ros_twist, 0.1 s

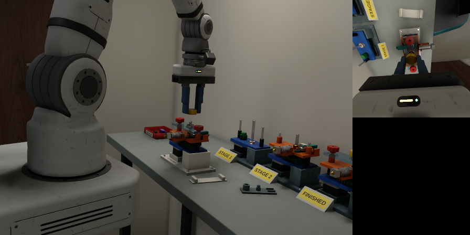R 469 102 165, -1 0 -100, -98 21 1, 28. Base. Camera -233 -660 349, 63 75 -20, 77 -64 5

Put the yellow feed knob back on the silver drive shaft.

twist: {linear: {x: 0.001, y: -0.003, z: -0.020}, angular: {x: 0.00, y: 0.00, z: 0.00}}
gripper: {position: 0.000}
cmd_vel: {linear: {x: 0.000, y: 0.000}, angular: {z: 0.00}}
